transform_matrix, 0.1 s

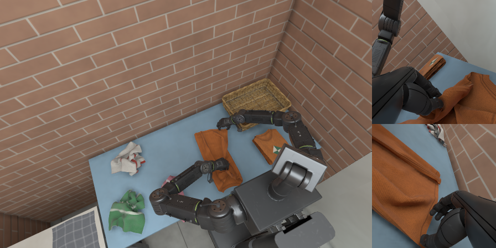R 596 -133 34, 9 -5 -99, 50 87 0, 36, tips 12 15 105, 18 64 106, 3 63 105, -11 64 102, -23 66 91. L 329 6 76, -3 -34 -94, 9 94 -34, 0, tips 13 -34 104, 19 -45 106, 3 -40 105, -11 -38 102, -23 -40 92. Base. Camera -13 329 1328, 50 -16 -85, -41 -91 -7
right matrix: -0.861 0.500 0.092 0.596 0.497 0.866 -0.053 -0.133 -0.106 0.001 -0.994 0.034; gripper: 0.036; thumb: 0.012 0.015 0.105; index: 0.018 0.064 0.106; middle: 0.003 0.063 0.105; ring: -0.011 0.064 0.102; little: -0.023 0.066 0.091
left matrix: -0.996 0.086 -0.034 0.329 0.092 0.936 -0.339 0.006 0.003 -0.340 -0.940 0.076; gripper: 0.000; thumb: 0.013 -0.034 0.104; index: 0.019 -0.045 0.106; middle: 0.003 -0.040 0.105; ring: -0.011 -0.038 0.102; little: -0.023 -0.040 0.092
base: 0.000 0.000 0.000

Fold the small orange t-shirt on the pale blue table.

right matrix: -0.861 0.500 0.092 0.595 0.498 0.866 -0.047 -0.132 -0.103 0.006 -0.995 0.032; gripper: 0.037; thumb: 0.012 0.015 0.104; ring: -0.011 0.063 0.102
left matrix: -0.996 0.086 -0.034 0.329 0.092 0.936 -0.339 0.006 0.003 -0.341 -0.940 0.076; thumb: 0.019 -0.072 0.079; index: 0.015 -0.019 0.092; middle: 0.005 -0.028 0.098; ring: -0.011 -0.039 0.102; little: -0.023 -0.041 0.092
